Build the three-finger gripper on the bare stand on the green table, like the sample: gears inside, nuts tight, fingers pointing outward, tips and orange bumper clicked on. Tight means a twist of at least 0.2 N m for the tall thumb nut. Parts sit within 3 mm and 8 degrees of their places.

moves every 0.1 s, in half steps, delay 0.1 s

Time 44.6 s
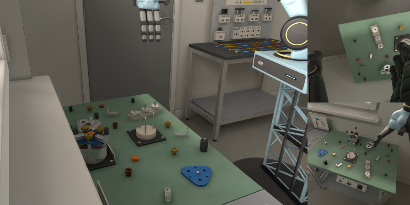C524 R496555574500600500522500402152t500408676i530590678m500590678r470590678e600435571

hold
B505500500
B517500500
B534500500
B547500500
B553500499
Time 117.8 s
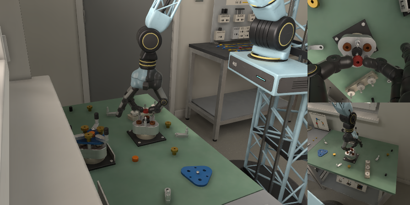C524 R497615491497600501400497508017t500477658i530597676m500517660r470594676e558446501

hold
hold
R502504501
R502508501
R501512498
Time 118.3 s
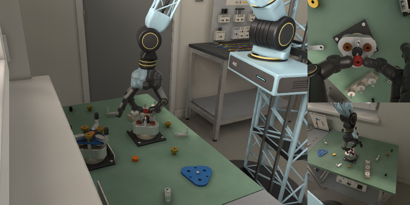C524 R497615491497600500400497508017t500477658i530597676m500517660r470594676e558446501

R501512498
R500512500
R499510502
R499510502
R502512501
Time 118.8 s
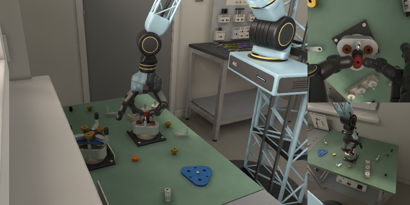C524 R497618491497600500400497508017t500477658i530597676m500517660r470594676e556448501

R502512501
R500512500
R500512500
R500512500
R500508500
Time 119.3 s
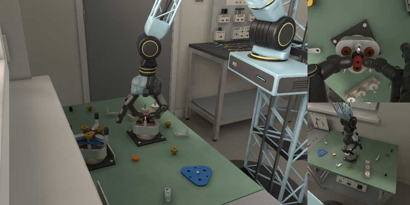C524 R497621491497600500400497508017t500477657i530597676m500517660r470594676e553450500

R500504500
hold
hold
Rt500502499m500497499
Rt500501500m500499500
Rt500499500m500501500
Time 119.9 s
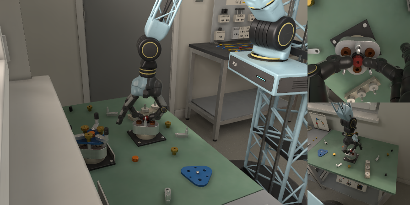C524 R497622491497600500400497508018t500477658i530597676m500518660r470594676e552451500

hold
Rt500498500m500501500
hold
Rt500497500i500504498m500503500r500504498
Rt500498500
